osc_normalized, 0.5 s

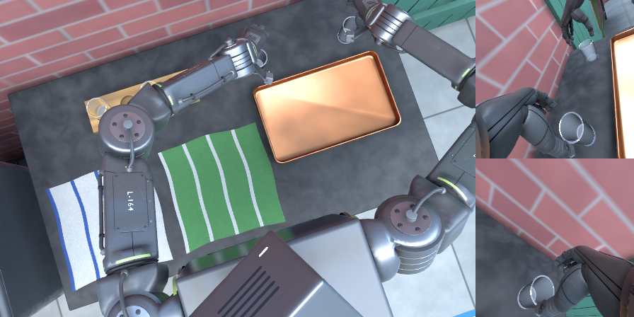R 545 -410 106, 0 0 -100, 99 -15 0, 66, tips 12 0 104, 17 79 106, 4 79 105, -10 79 102, -23 79 90. L 542 -146 105, 0 0 -100, -73 68 0, 67, tips 13 0 105, 18 -79 106, 3 -79 105, -10 -79 102, -24 -80 90. Base. Camera 214 12 1125, 8 -3 -100, -31 -95 0

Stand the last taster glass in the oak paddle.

[-0.038, -0.019, -0.274, 0.000, 0.000, 0.000, -0.66, 0.000, 0.000, 0.000, 0.000, 0.000, 0.000, 0.000, 0.000, 0.000, 0.000, 0.000, 0.000, 0.000, 0.000, 0.000, -0.034, -0.013, -0.274, 0.000, 0.000, 0.000, -0.65, 0.000, 0.000, 0.000, 0.000, 0.000, 0.000, 0.000, 0.000, 0.000, 0.000, 0.000, 0.000, 0.000, 0.000, 0.000, 0.000, 0.000, 0.000]
